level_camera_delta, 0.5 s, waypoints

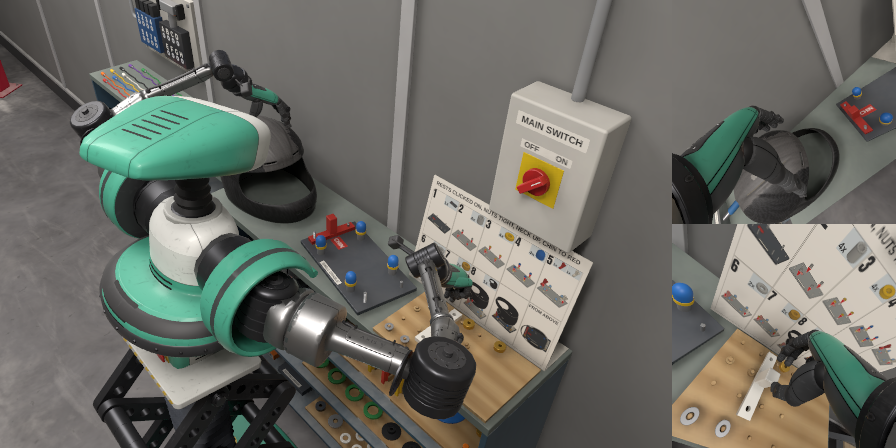R 246 990 961, 0 100 -1, 76 1 65, 33, tips 15 23 124, 24 71 126, 7 71 125, -10 40 66, -22 39 59. L -185 784 1400, -1 100 0, -86 -1 -51, 96, tips 15 12 123, 21 -106 124, 4 -106 125, -13 -107 122, -28 -104 102. Base. Camera 1095, 0 62 78, 100 0 0

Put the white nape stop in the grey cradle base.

R501541496500502500501t500500500i500500500m500500500r500500500l500500500 L500500500 B500500500
